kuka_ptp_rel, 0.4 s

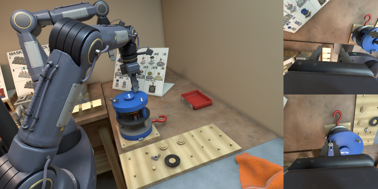R joints -37 49 19 67 -27 83 60, 423 134 206, 0 0 -100, -1 -100 0, 15. L joints -4 0 -8 87 -20 92 -5, 372 346 312, 0 0 -100, 0 -100 0, 62. Torso joints 458. Base. Camera 300 -563 525, 18 87 -45, 95 -28 -16

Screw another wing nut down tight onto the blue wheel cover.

R: PTP_REL {A1 0.00, A2 -0.05, A3 0.00, A4 0.06, A5 0.01, A6 -0.02, A7 0.01}
R: GRIP(32.5)
